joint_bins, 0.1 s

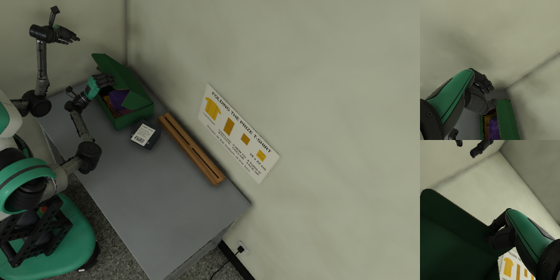R joints 65 -7 -94 62 -61 -90 105, 592 129 305, 99 -14 -4, 4 1 100, 0, tips 15 38 124, 20 51 126, 5 52 124, -13 52 122, -28 56 110. L joints 52 -2 6 116 -30 -115 80, 544 311 433, 75 -22 -62, -6 -96 27, 20, tips 15 -29 124, 21 -64 125, 4 -65 125, -12 -65 121, -28 -68 110. Torso joints 313. Base. Camera -18 -817 1534, 50 27 -82, 70 -69 19

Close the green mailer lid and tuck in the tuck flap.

126 125 129 119 119 129 134 0 128 128 128 128 128 128 128 128 128 128 128 128 128 128 128 127 128 128 128 128 128 128 54 128 128 128 128 128 128 128 128 128 128 128 128 128 128 128 129 128 128 128
